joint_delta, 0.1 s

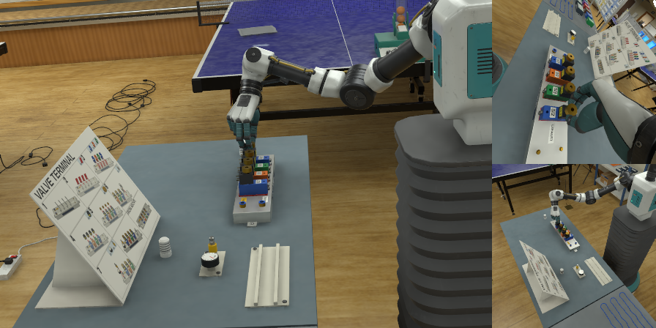R joints 39 33 69 64 -100 -69, 525 -391 112, 0 0 -100, 39 92 0, 17, tips 15 31 124, 24 64 125, 6 62 125, -10 43 56, -22 41 51. Torso joints 372. Base. Camera 370 1517 795, 8 -93 -36, -99 -6 -9

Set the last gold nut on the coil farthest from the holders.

R408530622489614708485t502520493i498488496m499491496r500499500l501499501 B500500500
